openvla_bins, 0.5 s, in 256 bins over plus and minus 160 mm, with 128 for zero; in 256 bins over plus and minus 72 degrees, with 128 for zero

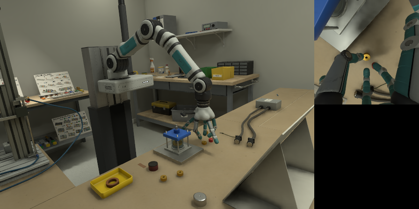R 233 152 1008, 8 97 24, 83 -20 51, 33, tips 0 -25 147, 113 -37 129, 15 20 147, -14 20 147, -111 -36 131. Camera 465, -8 -97 -25

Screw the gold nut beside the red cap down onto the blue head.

129 141 131 128 128 127 54 128 128 128 128 128 128 128 128 128 128 128 128 128 128 128
